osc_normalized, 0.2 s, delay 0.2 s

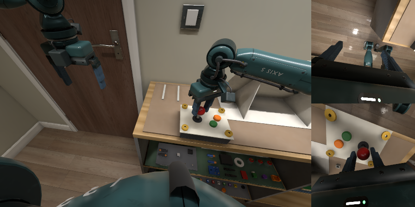R 440 -102 106, -1 0 -100, -52 85 0, 41. L 394 289 217, 0 0 -100, 0 -100 0, 110. Base. Camera 110 13 437, 71 12 -69, 16 -99 0

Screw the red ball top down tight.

[-0.002, 0.001, 0.001, 0.000, 0.000, 0.648, 0.26, 0.000, 0.000, 0.000, 0.000, 0.000, 0.000, -1.00, 0.000, 0.000, 0.000]
